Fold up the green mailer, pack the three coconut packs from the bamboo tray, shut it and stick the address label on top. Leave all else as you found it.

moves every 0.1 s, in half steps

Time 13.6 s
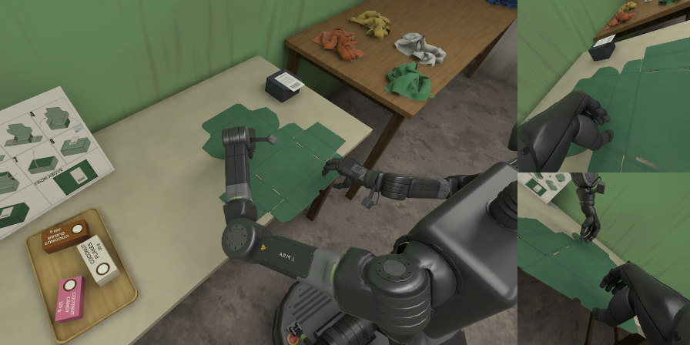C553 R587707401470591529434458562039t515519625i521574625m504574625r488575622l472577609e694693388 L518707426518598506494507400014t515470624i521443626m504441625r488440622l472442609e515668323

Lt500495500i500506500m500505500r500505500l500505500
Lt500495500i500505500m500505500r500505500
Lt500495500m500505500r500505500
R502506500505500507500 L500504500t500495500m500504500r500504500
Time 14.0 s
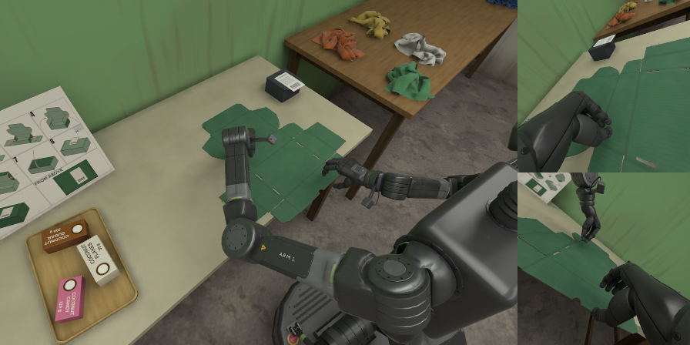C553 R587707401470591529434458562039t515519625i521574625m504574625r488575622l472577609e694693388 L518707426518598506494507400002t515464625i521449626m504447626r488447622l472447609e515668323

R504522501514500516500e532500478 L499520504t500495500
R506534499519500519500e537502469 L501528504t500495500
R504534499516500515500 L504524503t501491497i500505498m500503499
R500532498509500509500 L502516502t502481492i499511495m500505497
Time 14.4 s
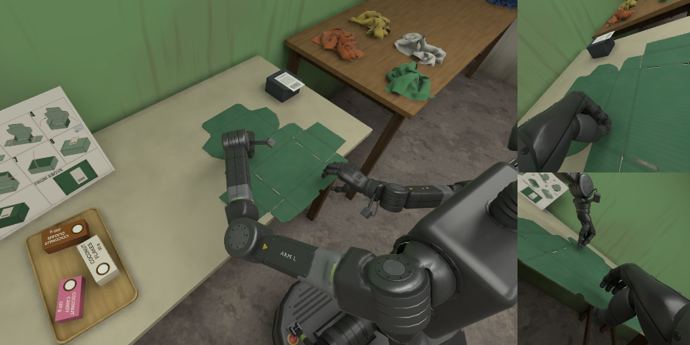C553 R588713402460583539440444557040t515519625i521574625m504574625r488575622l472577609e700693382 L518712427518598506494507400000t515459625i521449626m504450625r488449622l472447609e516670324

R498530500 L500514500t503476489i499514494m500506497
R498524502 L500510498t503481492i499512495
Lt501491496i499507497m500502499
L500498500t500501500i498502499m500499500
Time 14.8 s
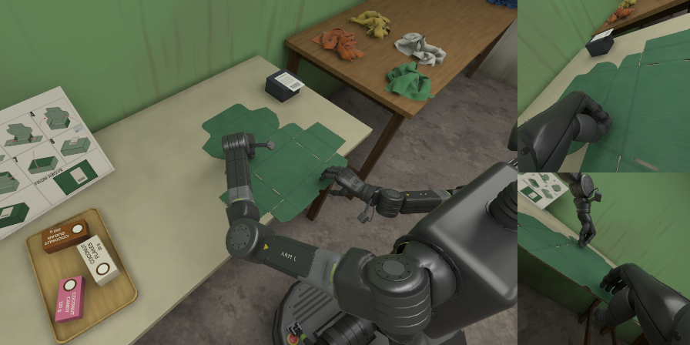C553 R587719402458582540441442556040t515519625i521574625m504574625r488575622l472577609e701694380 L518714427518598506494507400000t515456623i522449626m504451625r488449622l472447609e517671324

Li499502499
Lt500500499
L500500498m500501500
L500504498
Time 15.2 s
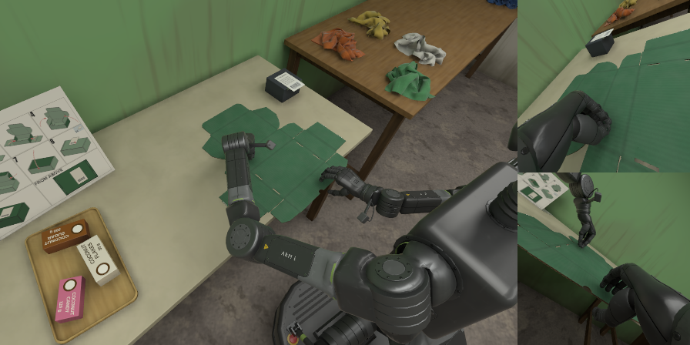C553 R587718402458582540441442556040t515519625i521574625m504574625r488575622l472577609e701694380 L518714427518598506494507400000t514459623i522449625m504451625r488449622l472447609e517671324

L500508498
L500510498
L500512498
L500498498t501497500
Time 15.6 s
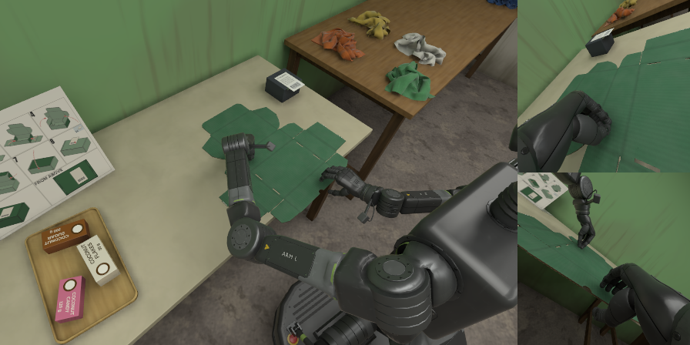C553 R587718402458582540441442556040t515519625i521574625m504574625r488575622l472577609e701694380 L518715428518598506494508400000t515459623i522449625m504452624r488450621l472447609e518671324

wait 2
Lt500497499i499503499
hold
Lt501497499
R496498501 L500502498
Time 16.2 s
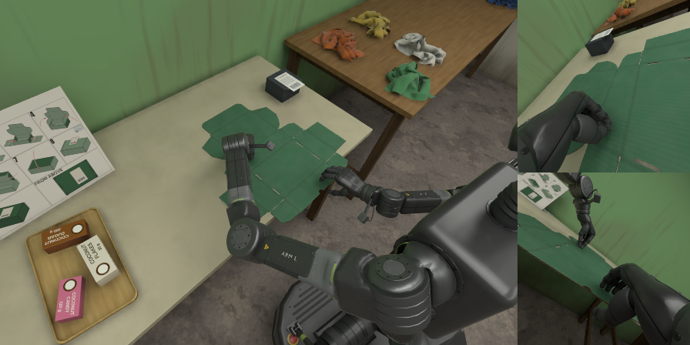C553 R587718402458582540441442556040t515519625i521574625m504574625r488575622l472577609e701694380 L518715427518598506494507400000t515459624i521449626m504451625r488449622l472447609e518671324

R488498510 L500508498
R479496519 L500516500t500497499
R477496521 L500522498500502502500
R479492519 L498526498
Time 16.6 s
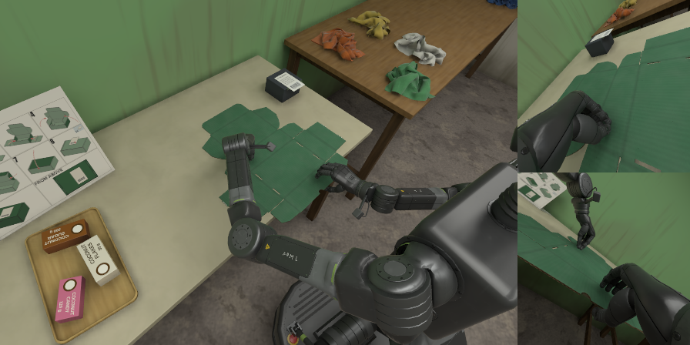C553 R583718406458582540441442556040t515519625i521574625m504574625r488575622l472577609e697695382 L518715428517598507493508401000t515459624i521449626m504453623r488451621l472447609e518671324

R486482512 L499526496t502485495i499509497m500501500
R493474509 L499528496t504471486i498517492m501505498
R495470507 Lt506461477i498523488m501508496
R495472505t500502499 L499526496496500497500
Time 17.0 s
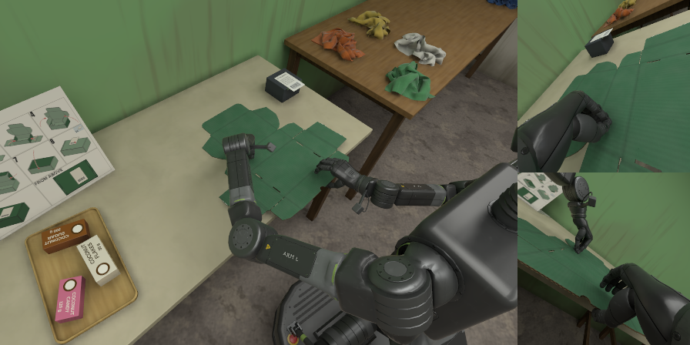C553 R582712407458582540441442556042t515517625i521574625m504574625r488575622l472577609e695695384 L518716428516598507493509401000t515453622i522449626m505454622r488452620l472447609e518671325

R495484503t500503499 Lt506466478i497523488
Rt500504499
hold
hold
R498496502502500502500t500500501i500496500m500495500r500495500l500495500 L499526494t506468480i497523488m500506497
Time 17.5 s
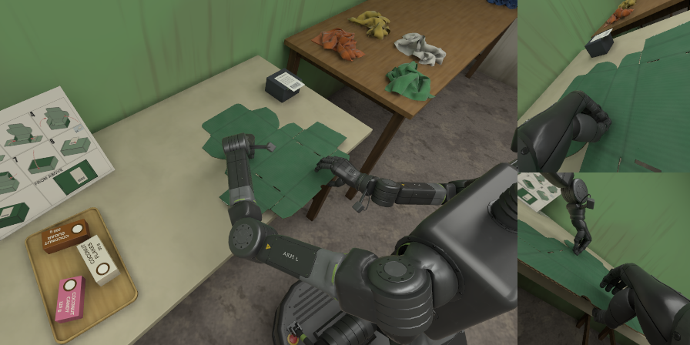C553 R582711407458581540441442556040t515519624i521574625m504574625r488574622l472577609e695695384 L518716428517598507493509401000t515453622i521449626m505454622r488452620l472447609e518671325

R495494503503498505500t500499501 Lt505469480i497522488
R495492505505498507500i500496500m500495500r500495500l500495500e504498503 L499528494t505473483i498519490m500505498
R495492505507500507500i500496501m500495500r500495500l500495500e502500500 Lt503480488i498515493m500503499
R493492505507500507500i500496501m500495500r500495500l500495500e501502496 Lt502486492i499511495m500501501
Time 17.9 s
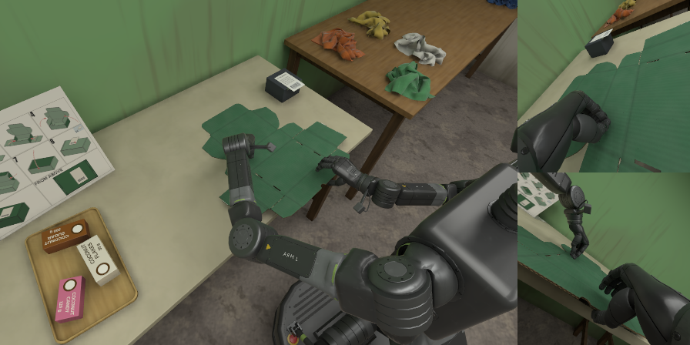C553 R582709408454577544444437553037t515515625i521568626m504567626r488567622l472569609e696695384 L518716428517598508493509401000t513453621i518447626m504454622r488452620l472447609e518671325

R493494505505500505500i500495500m500495500r500495500l500495500e499502494 Lt502494496i502508498m500499502
R493496505503500505500i500493500m500495500r500495500l500495500e499502496 L497530493t500502500i504503500m499496503
Ri500493500m500495500r500495500l500495500 Lt499505500i500501500m499495503
Ri500493500m500494500r500494500l500495500
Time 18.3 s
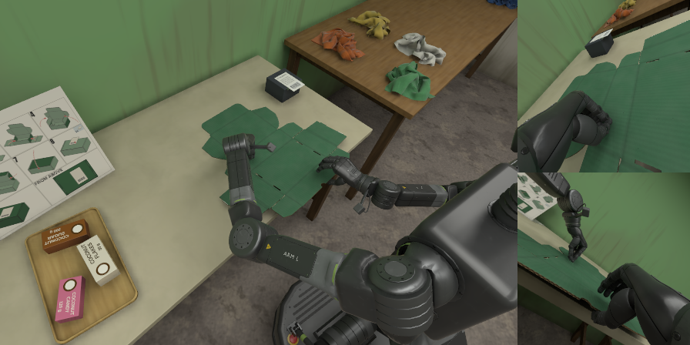C553 R581709408452575545445434552031t514514625i521560626m504560626r488561622l472563609e696695383 L518716428516598508493509401000t515457621i523449626m504455622r488453619l472447609e518671325

Ri500493499m500494499r500494500l500495500 Lm499494504
Ri500493499m500494499r500494500l500495500 Lt499502500
Ri500494500m500495500r500494500l500495500
Ri500495500m500496500r500495500l500495500
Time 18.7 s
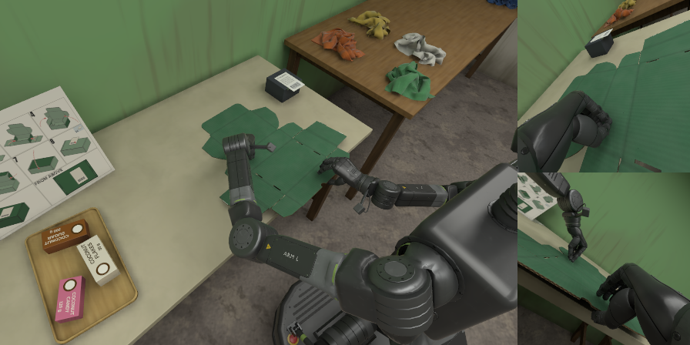C553 R581709408452575545445434552024t514514625i521553626m504553625r488553622l472557609e696695383 L518716428516598508493509401000t515458621i523449626m504455622r488453619l472447609e518671325

Rt501511499i500498499m500501500r500495500l501494500
Rt502525495i499493496m500498498
Rt504538489i499487493m500494496 Lm498494504
Rt505540483i499482490m501491495l500499500
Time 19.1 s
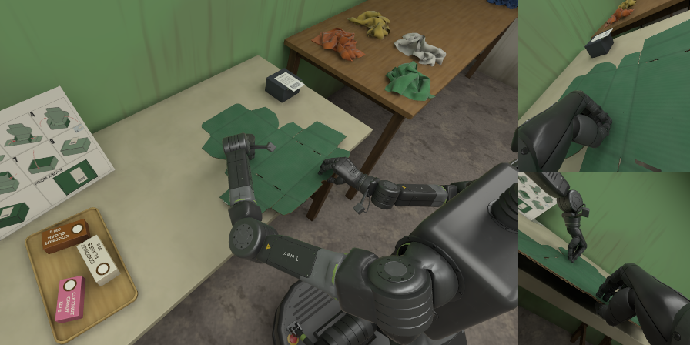C553 R581708408452575545446434551002t515533621i522549624m504551623r487550622l473551609e696695383 L518716428516598508493509401000t515458621i523449626m504455622r488453619l472447609e518671325

Rt504529488i498480489r501494496 L497534491
Rt504530487i497476488m501488495r502490495l500497500 L497536491
Ri498475487r502491495 L497538491
Ri498474487m500488495r501493496l500498500
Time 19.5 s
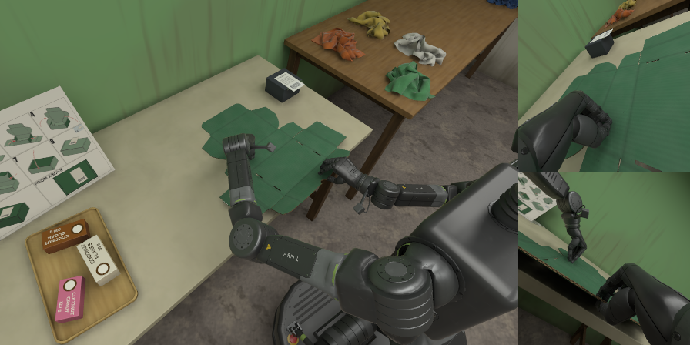C553 R581708408451574546446433551000t515534622i520548624m505549624r488547621l473549609e696695383 L518716429517598508493509401000t515458621i523449626m504455622r488453619l472447609e518671325

Rt505531486m501488494r501494497 Li499501499
hold
hold
hold
L497540491
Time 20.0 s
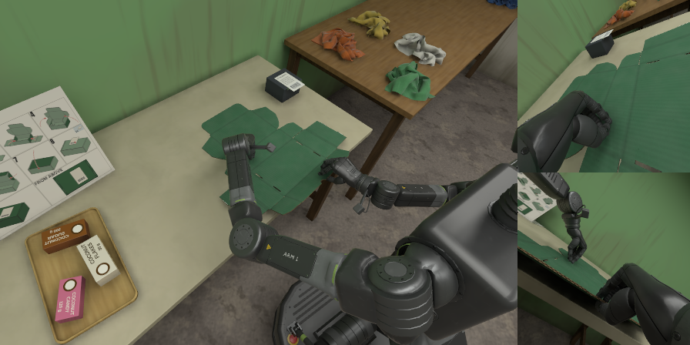C553 R581708408451574546446433551000t514533622i520546624m502548624r488546620l472549609e696695383 L518716429517598508493510401000t515458621i523448626m504455622r488453619l472447609e518671325

R495490503495502493500 Li499503499
R488462510486504486500
R481434517477502478500t504532486m503488493r501496498
R474420524474500472500e424470578
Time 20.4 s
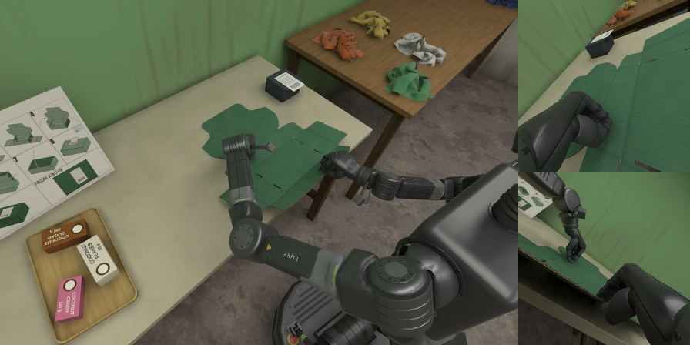C553 R579701410457581540441442556000t515533622i520546624m503547624r488546620l472549609e690693389 L518716429517598509493510401000t515458621i523449626m504455622r488454619l472447609e519671325

R469420530474500470500e405462581
R462418535472500470500e391456577 Li499503499
R458424540472500472500e387450568
R455432542474500474500e393444555
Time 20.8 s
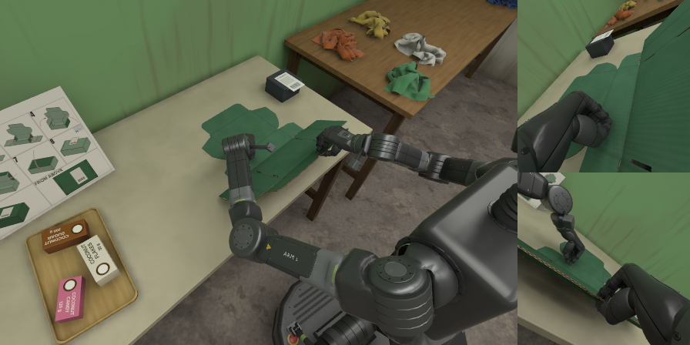C553 R572685416476594523431466565000t515533622i520546624m504547624r488546621l472549609e669685405 L518716429517598509493510401000t515458621i523449625m504456622r488454619l472447609e519671325

R456442540476502474500 Lt499501500
R458450540477502476500 Li498503499
R460456540479500479500
R460462540481500481500i497476486m501488492r500497498
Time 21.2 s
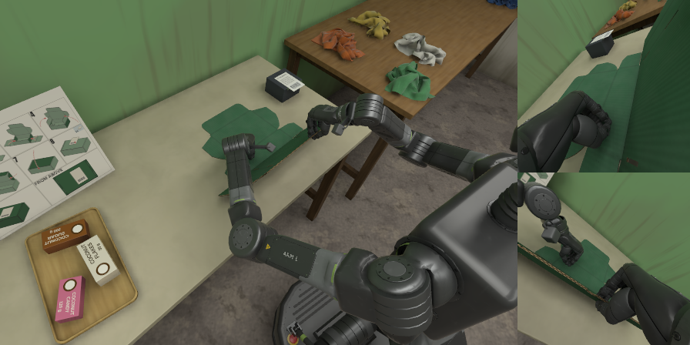C553 R564675424493599507427490568000t515533622i520546624m504547624r488546621l472549609e651673412 L518716429518598508493510401000t515459621i522450625m504456621r488454619l472447609e519671325

R467468533484502485500
R483480520491502493500 Lt500501500
hold
R499494504500502500500 L496538487
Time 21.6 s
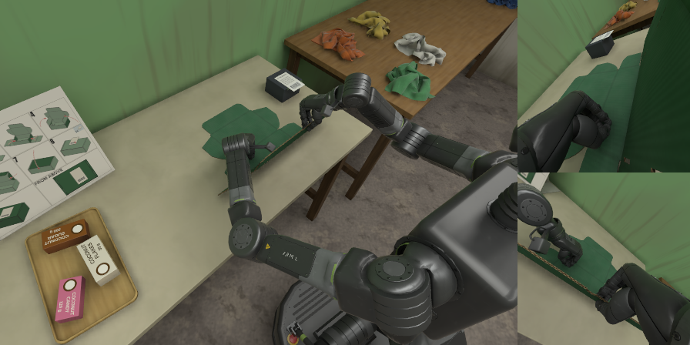C553 R560672427500600500427500568000t515533622i521546624m504547624r488546620l472549609e643667414 L518716429518598508493510401000t515459621i521450625m504456622r488454619l472447609e519671325

hold
hold
R520512487509502509500
R541528468519502519500t503530486m501487491r501497499
R551540457523502524500 Li500502500
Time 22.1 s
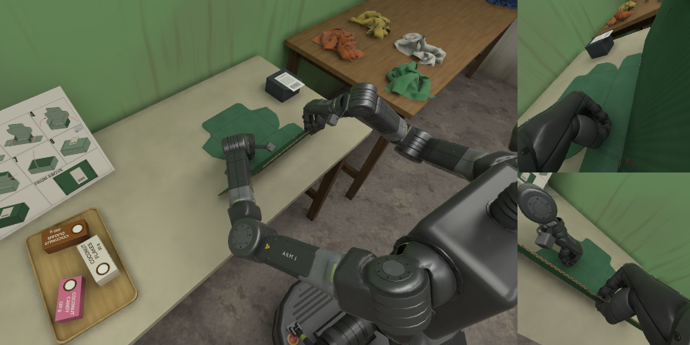C553 R564675424493599507427490568000t515533622i521546624m504547624r488546620l472549609e650673413 L518716429518598508493510401000t515460621i521450625m504456622r489454619l472447609e519671325

R549544459521502523500
R548552461521502523500 Lt499500500
R544554464519502521500
R528536478512502514500 L496538489
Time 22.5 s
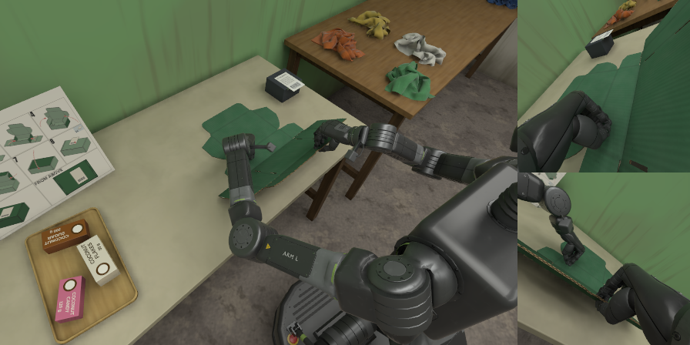C553 R572685416476594523431466565000t515533622i521546624m505547624r488546621l472549609e668685405 L518716429517598508493510401000t515460621i521451625m504455622r489454619l472447609e519671325

R511514494
R504502501
hold
R506506499498500500500e510496503 L496534487t499500500i499500500
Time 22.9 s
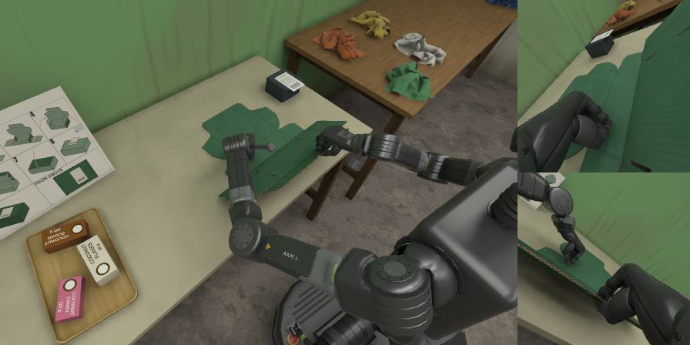C553 R573686415473593526432463564000t515533622i521546624m505547624r488546621l472549609e671686403 L518716429517598508493510401000t515460621i521451625m504456621r489454619l472447609e519671325

R516528490505500507500m501486490r500498499 L496512487t499508501i501491502m497486505r499489503l499493501
R527552480514502516500 L498488488494502499500t499523502i502477503m498474506r498479504l498481502
R530568476517502521500 L502464488495506503500t500530502i500469501m498465505r498470503l500472500
R526568476517500521500 L510448487497510506500m500470502r499474500l501478499
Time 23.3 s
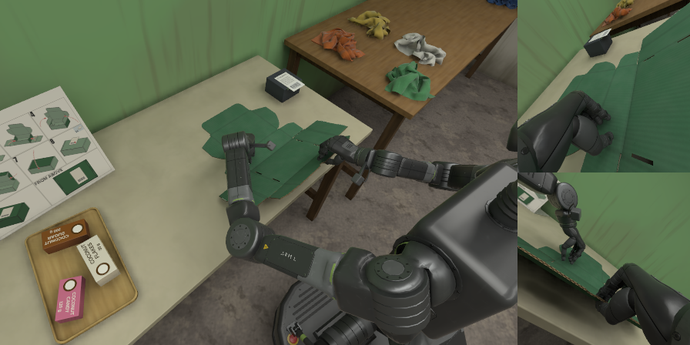C553 R577694412464587534437451560000t515533622i521546624m504547623r487546620l472549609e683691396 L518713427516599505491506401035t514480623i522432629m501431627r487433623l470428611e517670324

R521560479516500517500 L520454477497514508500i499484498r501485499l502487498
R517550484510500512500e542510460 L531472468499516510500t500503500i500494498m502495499r501493499
R510538487507500509500e528506474 L540486462499516510500m501500499
R507530491505500507500 L543496456498516512500m501501499
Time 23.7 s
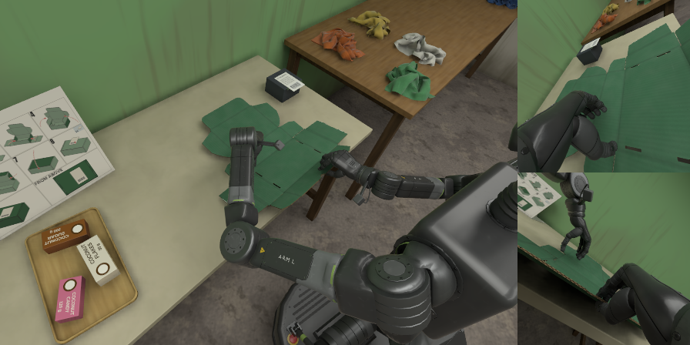C553 R580704410455579543443438554000t515533622i521546624m504547623r487546620l472549609e693694387 L524706421509600502480504402060t514491623i521417626m503416626r487417622l472415609e514669320

R505526493503500505500 L545502454498516512500t500499500
R505524493502500502500 L545502458498516512500
R505518495502500502500 L533510469497512508500t501499501
R503514496500500502500 L521518479497508506500
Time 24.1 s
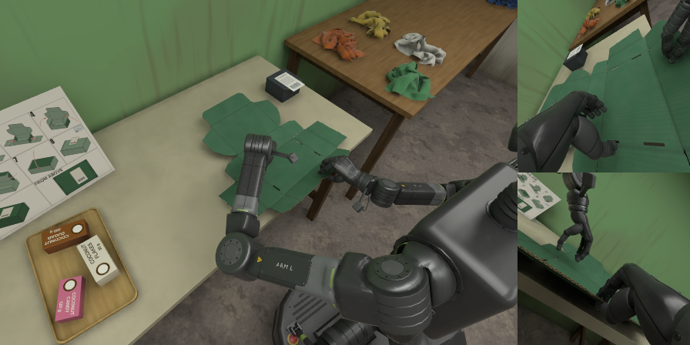C553 R580708409452575546445434551000t515533622i521546624m504547623r487546620l472549609e695695384 L532707412501600500469501405059t514491624i521417626m503416626r487416622l472415609e512671314

L512526490t501499501m501501500
L505528497t500499500
Rt503531487i497476485m502485489r501499500 L500528500
L500528500
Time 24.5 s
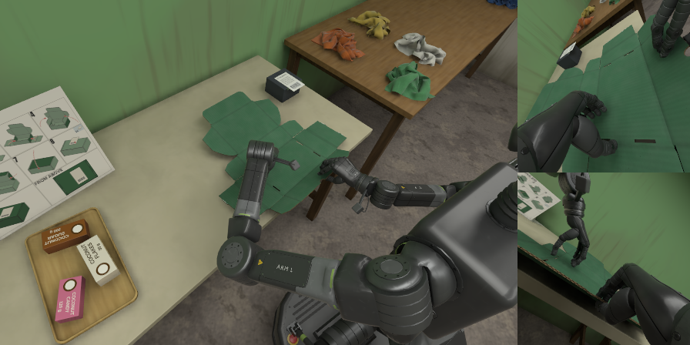C553 R580708409452575546446433551000t515533623i521546624m504547623r488546620l472549609e696695383 L533713411500600500468500405058t515489624i521417626m504417626r487416622l472415609e513674313

L500526500
L500526498
L501534496
L499540496t500497501i499499500
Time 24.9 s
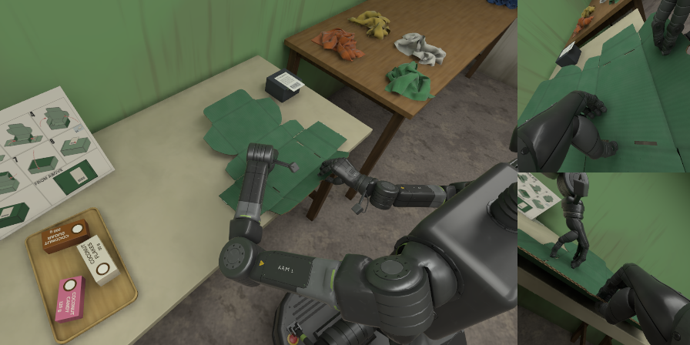C553 R580710408452575545445434552000t515532623i520544623m504545622r488545621l472549609e696695383 L534715411500600501468501405060t515492624i522418626m504418626r487416622l472415609e514675313

L499540494t500496501
Rt503533485i497478486m501488491 L497538493t500494501m500499500
R502490502r500497498 Li499497500m500498500
Lt500493500
Lt500495500i499500500m500499500
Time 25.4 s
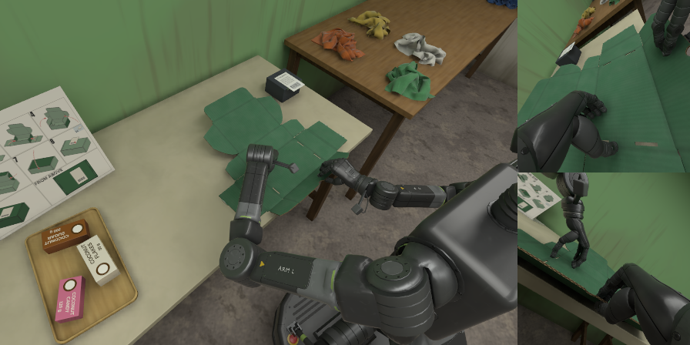C553 R580710408452575545445434552000t515531623i521544623m505544622r488544620l472549609e695695383 L534715412500600501468501405060t515493624i522419625m504418625r487416622l472415609e514675313

Lt501491500i499503500m500502500
Lt501486499i499506500m500503500
L497534493t501487499i499505500
Li499504500m500502500
L497534493t500491500i499506500m500503500r500509500l500508500
Lt500493500i500505500l500509500
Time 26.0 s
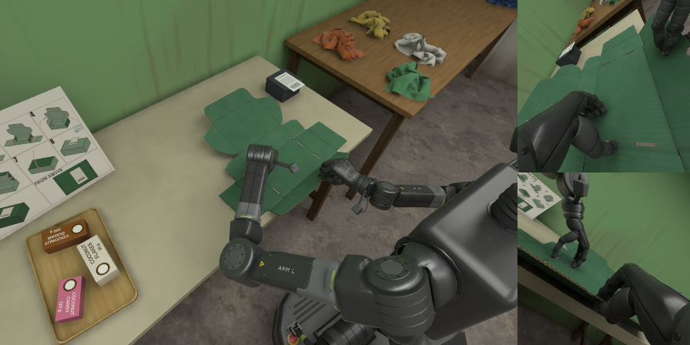C553 R580710408452575545445434552000t515531623i521544623m505544622r488544620l472549609e695695383 L534716412500600501468501405057t515491624i521419625m504419625r487419622l472417609e514675313

Lt500495500m500502500
Rt502533485i497478487m501489493r501497499 Lt500496500i500503500
Rt501525491i498483491m500492495r501498499 Lt500497500m500500501
R497486506499498496500t500509497i499494497m500497498r500499500 Lt500498501
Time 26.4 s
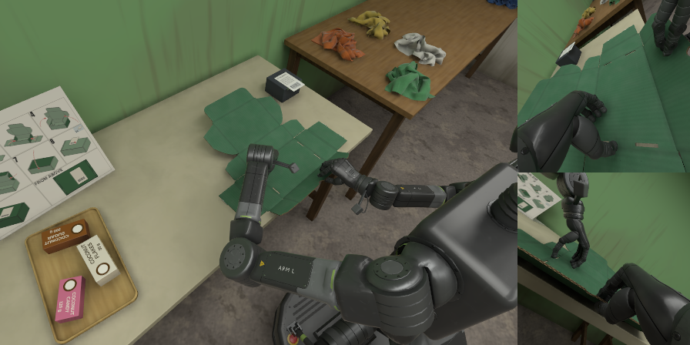C553 R580710408452575545445434552000t515531623i520543623m505544622r488544620l472549609e695695383 L534716412500600501468501405057t515492624i521420625m504421625r487425622l472424609e514675313

R495480509495494493500t500499500i500501500m500501500r500501500 Li499502501
R490478511493492493500i501502500m500502500r499502500l500502500
R488478510493492491500t500501500i501504501m500504501r500503500l500503500 Lm500499500
R486480510493490491500t500503499i501505501m500504501r500503500l500504500 L495536491t500499500
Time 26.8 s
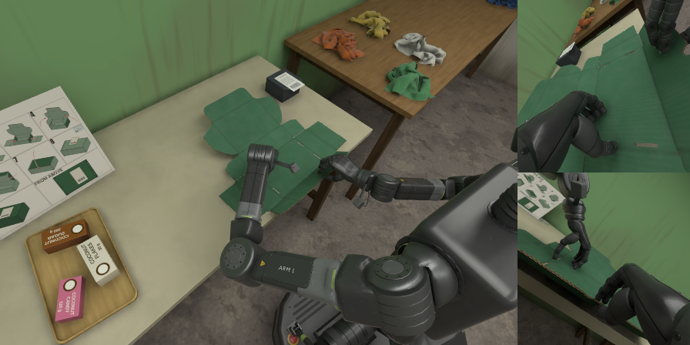C553 R579707410454580540439440552007t515523625i521545623m505546622r488546620l472550609e694693388 L534716412500600501468501405056t515491625i521420625m504421625r487425622l472424609e514675313

R486482510493490491500t500502498i500509501m500508501r500508500l500507500 Li500501500
R486482510493492491500t500498499i500514501m500514502r499517502l500514500
R486482510493492491500t501494499i500518501m500517502r500520502l500520500
R486484510493492491500t501491499i500522502m500519502r500520501l499519501
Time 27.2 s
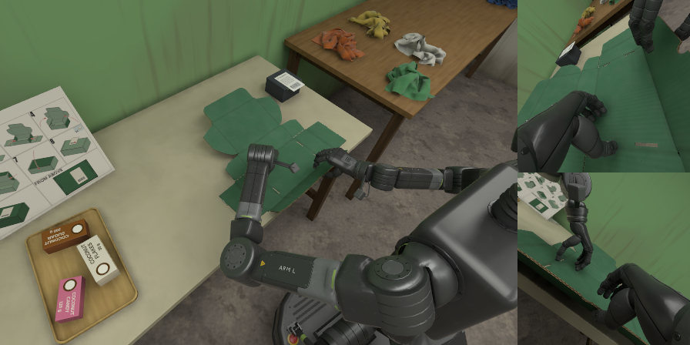C553 R577704411457584533432446550032t515513624i521559624m505560624r487562622l472565610e691689395 L534716412500600501468501405057t515491624i521420625m504420625r487425622l472424609e514675313

R486486510491492491500t500489499i500523501m500519501r500519500l501518500
R484486514490496488500t500492499m499517501r500515500l501513499
R479488519490498486500
R477488521488498484500t500501500
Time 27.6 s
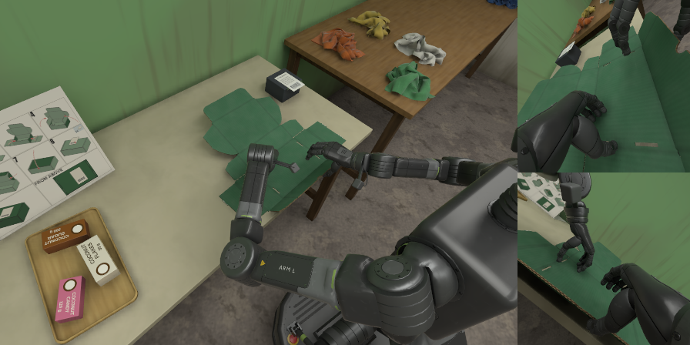C553 R574702413463589526427455551068t517498623i521582625m504582625r487582622l473584609e686685402 L534716412500600501468501405057t515491624i521420625m504420625r487425622l472424609e514675313

R474488522489500482500t500504501i500501500m500501500
R472490524490500484500t498506501
R470492526494500489500t497508500
R469498530495500493500t498509500e467482519 L497536491
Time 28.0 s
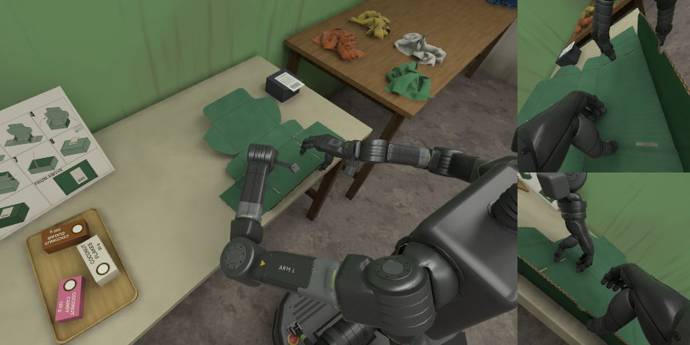C553 R569700418472594519423466553068t516500624i521583625m504583625r488583622l473585609e678681407 L534716412500600501468501405057t515491624i521420625m504420625r487425622l472424609e514675313

R469504532495500493500t498509500
R469508532t498508500
R469510530497500495500t498508500
R472512528497500495500
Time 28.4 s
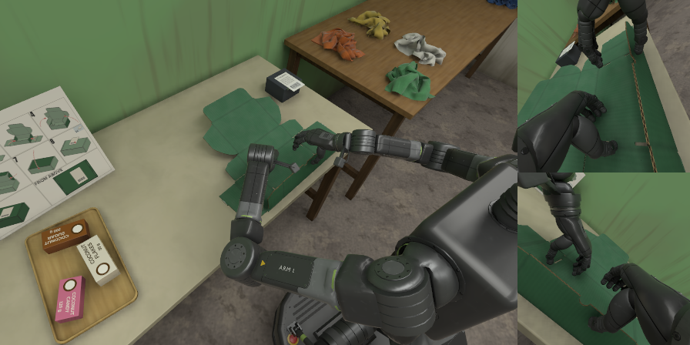C553 R564701423476596516421471554065t515503624i521583625m504583625r488583622l473585609e671679410 L534716412500600501468501405057t515491624i520420625m504420625r487425622l472424609e514675313

R472516528499500496500t498508500
R474520524499502496500
R479522521t498509501
R485522518
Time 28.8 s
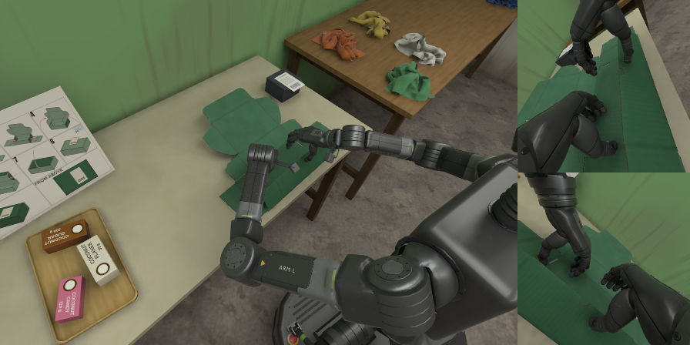C553 R559704427478597515421474555064t515503624i521583625m504583625r488583622l473585609e666678411 L534716412500600501468501405057t515491624i520420625m504420625r487425622l472424609e514675313

R488522514500500500500t499510501
R490526513
R492530513t499513500 L497538493
R492530513t500515500
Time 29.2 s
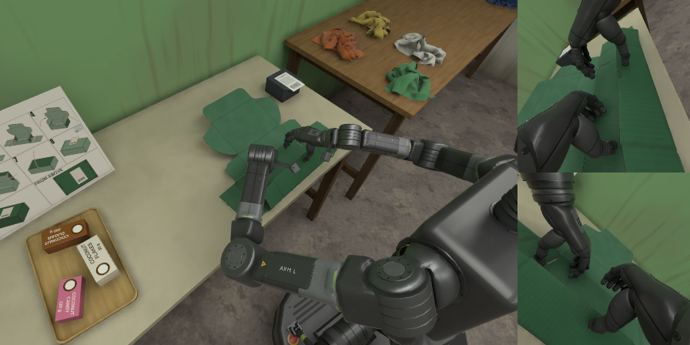C553 R557705429479597514420475555068t514500624i521583625m504583625r488583622l473585609e664678411 L534716412499600501468501405056t514490624i520419625m504420625r487425622l472424609e514675313

Rt500517500
Rt500518500
R497526510t500519500
Rt500520500
Rt501520500
Rt501521500
Rt501522500
Rt501523500
Rt502524500
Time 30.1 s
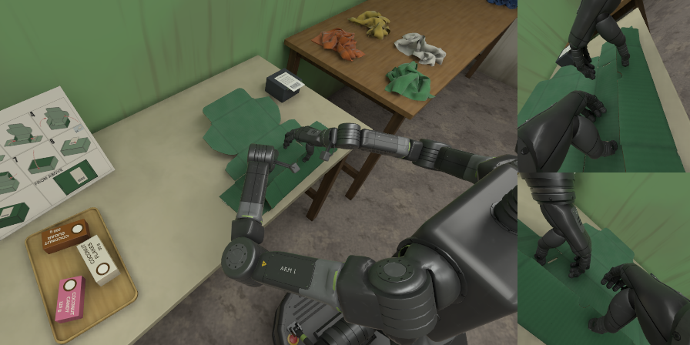C553 R557705429480597513420476555067t514500624i521583625m504583625r488583622l473585609e664678411 L534716412499600501468501405056t515491624i520419625m504420625r487425622l472424609e514675313

R497528510t502525499
R497532510
R497534510t502526499
R494536511t502526499
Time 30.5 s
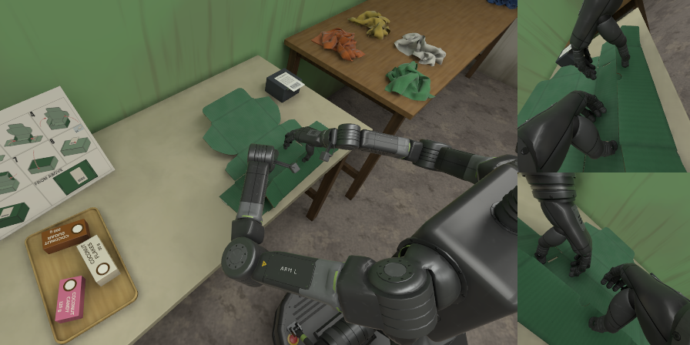C553 R558706429480597513420476555065t514503624i521583625m504583625r488583622l473585609e664678411 L534716412499600501468501405056t515491624i520419625m504420625r487425622l472424609e514675313

hold
R494536511t503526499
hold
R496538512
hold
Rt503525500
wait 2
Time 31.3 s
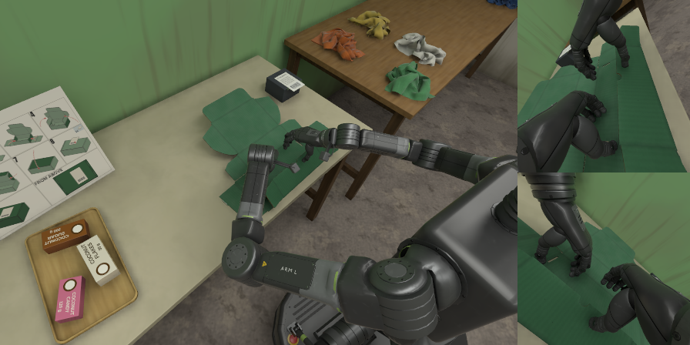C553 R557706429481597513420477555065t514503624i521583625m504583625r488583622l473585609e663678411 L534716412499600501468501405056t514491624i520419625m504420625r487425622l472424609e514675314

R506522501
R516506490505500507500t504525500
R520492485 L495538491
R523480479507500509500t503516499
